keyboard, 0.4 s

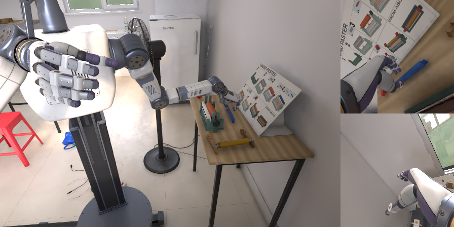R -110 104 307, 98 22 -3, 1 -19 -98, 96, tips 15 -12 123, 21 106 124, 4 106 125, -13 107 122, -28 104 102. L 347 633 1044, 6 95 31, -100 6 0, 25, tips 15 -27 124, 24 -67 126, 7 -67 126, -10 -40 66, -21 -40 59. Camera 685, -2 53 85, 100 3 0

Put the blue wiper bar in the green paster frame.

-
